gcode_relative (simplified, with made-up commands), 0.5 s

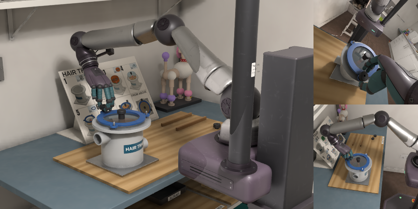R 577 96 198, 0 -1 -100, -100 8 0, 35, tips 15 21 124, 23 72 125, 6 72 125, -10 40 66, -21 39 59. Base. Camera -712 1014 685, 71 -64 -29, -67 -74 0

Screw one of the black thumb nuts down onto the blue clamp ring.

G91 G1 X0.0 Y0.0 Z0.0 A0.0 B0.0 C0.0 S23.0
M100 (thumb) -0.9 6.3 0.0
M100 (index) 0.0 -6.8 0.2
M100 (middle) 0.0 -8.1 0.0
